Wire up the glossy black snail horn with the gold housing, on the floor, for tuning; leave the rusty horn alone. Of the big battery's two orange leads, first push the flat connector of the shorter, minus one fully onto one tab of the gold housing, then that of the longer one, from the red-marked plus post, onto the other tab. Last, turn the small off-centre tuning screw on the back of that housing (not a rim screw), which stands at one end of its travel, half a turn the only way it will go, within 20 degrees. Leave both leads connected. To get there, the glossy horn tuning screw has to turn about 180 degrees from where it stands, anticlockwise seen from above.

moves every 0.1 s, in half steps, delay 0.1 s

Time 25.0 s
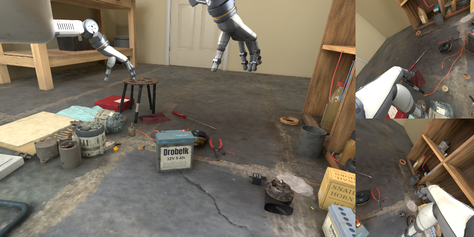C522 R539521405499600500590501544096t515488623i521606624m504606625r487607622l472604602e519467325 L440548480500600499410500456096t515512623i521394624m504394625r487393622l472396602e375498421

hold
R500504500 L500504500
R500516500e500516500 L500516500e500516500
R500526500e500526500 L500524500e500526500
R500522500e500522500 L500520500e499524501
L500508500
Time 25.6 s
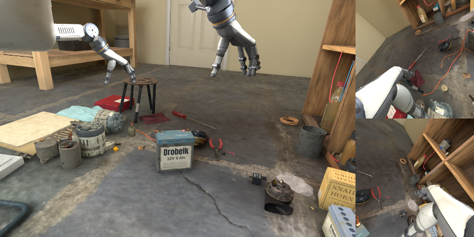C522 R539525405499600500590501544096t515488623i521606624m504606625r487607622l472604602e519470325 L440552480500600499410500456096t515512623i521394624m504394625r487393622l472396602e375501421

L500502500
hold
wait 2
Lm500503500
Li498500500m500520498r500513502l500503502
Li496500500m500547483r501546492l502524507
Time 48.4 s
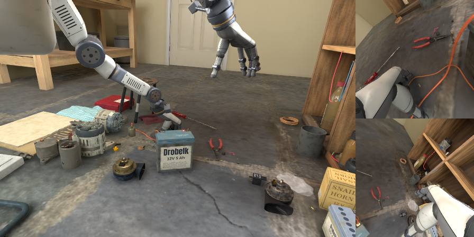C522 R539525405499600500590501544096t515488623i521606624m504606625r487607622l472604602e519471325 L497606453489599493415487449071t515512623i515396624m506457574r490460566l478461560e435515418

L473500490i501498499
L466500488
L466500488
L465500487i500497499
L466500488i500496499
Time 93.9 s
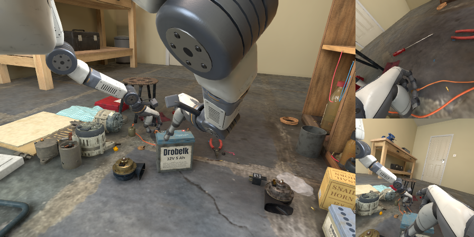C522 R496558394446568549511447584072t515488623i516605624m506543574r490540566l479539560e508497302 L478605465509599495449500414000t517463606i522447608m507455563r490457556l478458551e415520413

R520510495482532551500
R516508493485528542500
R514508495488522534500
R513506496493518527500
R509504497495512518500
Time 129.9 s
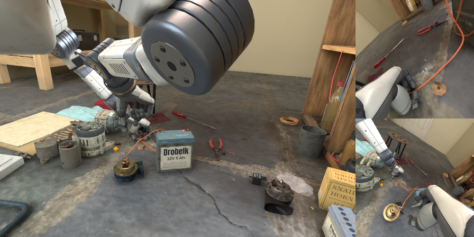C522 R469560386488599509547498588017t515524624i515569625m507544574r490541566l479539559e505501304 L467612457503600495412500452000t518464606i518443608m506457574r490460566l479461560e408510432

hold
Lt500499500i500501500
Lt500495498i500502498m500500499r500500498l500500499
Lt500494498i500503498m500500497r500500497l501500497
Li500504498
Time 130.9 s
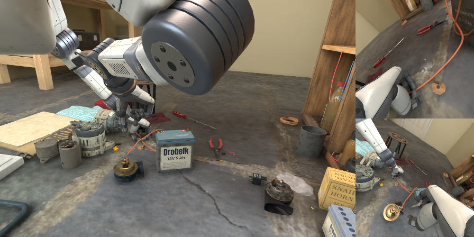C522 R469560386488599509547498588017t515524624i515569625m507544574r490541566l479539559e505501304 L467612457503600495412500452000t518463605i519448606m507456569r490460561l479460555e408510432

Lm500500497r500499497l500499498
Lt501496499i501504499m500500497l500499498
L500494500i501505498m500500497r500499498
L499488499t500495498m500499498l500499498
L500484500i501506497r499499499
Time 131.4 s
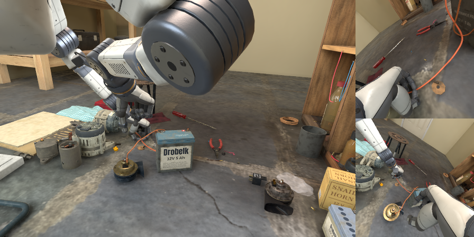C522 R469560386488599509547498588017t515524624i515569625m507544574r490541566l479539559e505501304 L467611457503600495412500452000t518463606i520449607m507456564r490459557l479459552e407509433

L500482500t501494497m500499499l500499499
L501478499r499499499
L503476497t500494497r500499499
L501472496
L501472496r500499499
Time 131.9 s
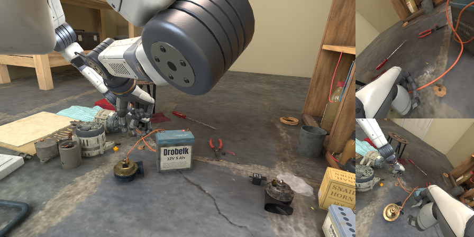C522 R469560386488599509547498588017t515524624i515569625m507544574r490541566l479539559e505501304 L467605456503600495412500452000t518463606i520449607m507455563r490458556l478458551e404505437

L501482496
hold
hold
hold
hold
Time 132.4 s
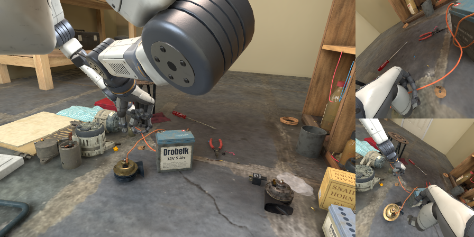C522 R469560386488599509547498588017t515524624i515569625m507544574r490541566l479539559e505501304 L467602456503600495412500452000t518463606i520449607m507455563r490457556l478458551e402502440

hold
hold
hold
hold
hold
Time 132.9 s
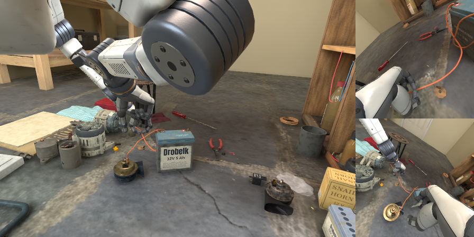C522 R469560386488599509547498588017t515524624i515569625m507544574r490541566l479539559e505501304 L467602456503600495412500452000t518463606i520449607m507455563r490457556l478458551e402502440

hold
hold
hold
hold
hold
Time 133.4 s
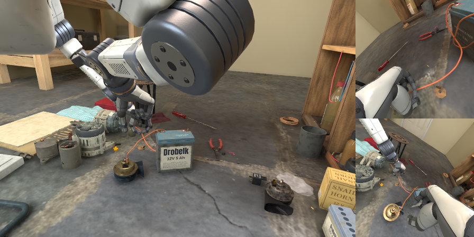C522 R469560386488599509547498588017t515524624i515569625m507544574r490541566l479539559e505501304 L467602456503600495412500452000t518463606i520449607m507455563r490457556l478458551e402502440

hold
hold
L504482496499500499500
L509464489494500497500
L510458487493502496500
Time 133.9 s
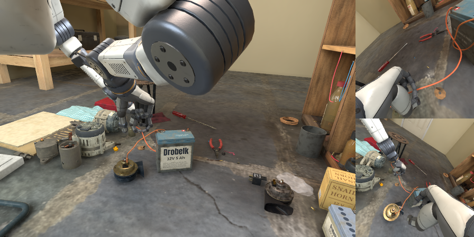C522 R469560386488599509547498588017t515524624i515569625m507544574r490541566l479539559e505501304 L468599455503600494412500452000t518463606i520449607m507455563r490457556l478458551e401501441

L510460487493502496500
L510460487492500497500
L510458485492500497500
L510458485492500494500
L510458485492498494500
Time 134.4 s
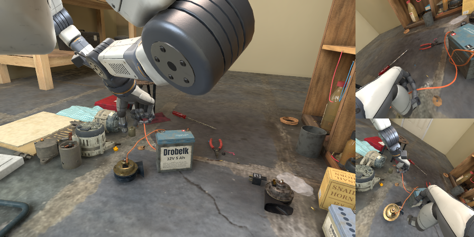C522 R469560386488599509547498588017t515524624i515569625m507544574r490541566l479539559e505501304 L471588451507599487412500453000t518463606i520449607m507455563r490457556l478458551e399493447

L509458483490494496500
L507458482489492494500
L506460480490492493500
L506460480490490493500
L507458479487490493500
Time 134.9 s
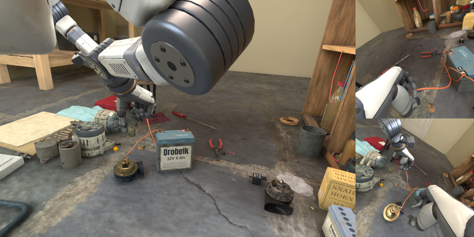C522 R469560386488599509547498588017t515524624i515569625m507544574r490541566l479539559e505501304 L473576445514597479415501447000t518463606i520449607m507455563r490457556l478458551e395486449

L507458479487490493500
L506458480490490493500
L506460480490490493500
L504476487493494496500
hold
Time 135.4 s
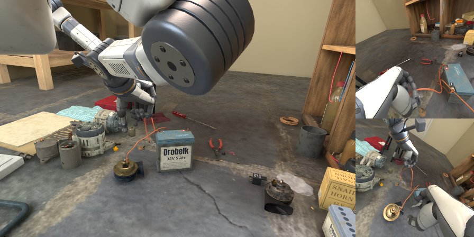C522 R469560386488599509547498588017t515524624i515569625m507544574r490541566l479539559e505501304 L475565440523593471421500439000t518463606i520449607m507455563r490457556l478458551e391481450

hold
hold
hold
hold
hold
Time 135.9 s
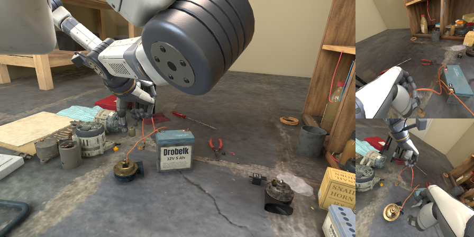C522 R469560386488599509547498588017t515524624i515569625m507544574r490541566l479539559e505501304 L475565440523593470421500439000t518463606i520449607m507455563r490457556l478458551e390481450

hold
hold
hold
hold
hold
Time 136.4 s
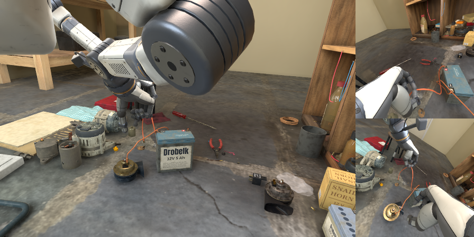C522 R469560386488599509547498588017t515524624i515569625m507544574r490541566l479539559e505501304 L475565440523593470421500439000t518463606i520449607m507455563r490457556l478458551e390481450

hold
hold
hold
hold
hold
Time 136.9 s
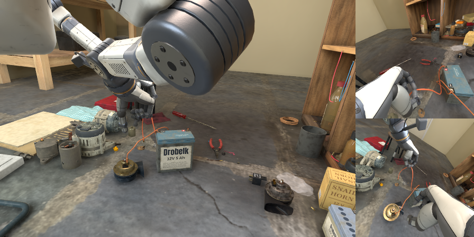C522 R469560386488599509547498588017t515524624i515569625m507544574r490541566l479539559e505501304 L475565440523593470421500439000t518463606i520449607m507455563r490457556l478458551e390481450

L495490489497494497500
L490482476494488494500
L489480472493484493500
L491480470492484491500
L491480470493486490500e485498493
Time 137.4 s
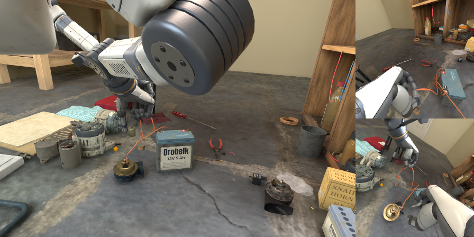C522 R469560386488599509547498588017t515524624i515569625m507544574r490541566l479539559e505501304 L474561435530590469427501431000t518463606i520449607m507455563r490457556l478458551e387480449

L492480472494486491500
L492480472493486493500
L492478472492486491500
L489480472492486491500
L489480472493486493500
